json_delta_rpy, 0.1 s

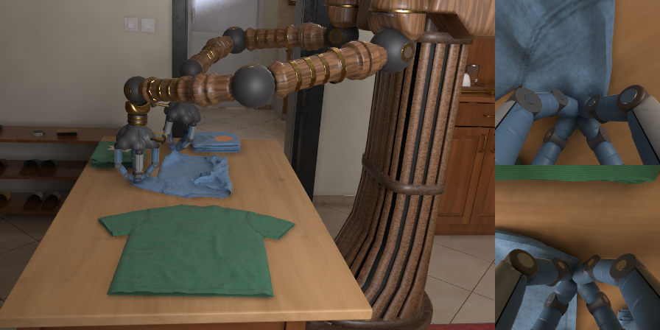R 695 -130 43, 19 -3 -98, -66 -74 -10, 4, tips 0 -14 175, 7 -2 171, 0 10 173, -11 1 173. L 811 121 13, 3 -2 -100, -19 98 -2, 2, tips 0 11 172, 9 0 171, 0 -11 172, -9 0 171. Base. Camera 661 1616 584, -13 -94 -33, -99 11 5

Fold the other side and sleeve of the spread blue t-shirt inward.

{"right": {"grip": 0.00}, "left": {"position": {"x": -0.9, "y": 0.2, "z": -0.4}, "grip": 0.00}}
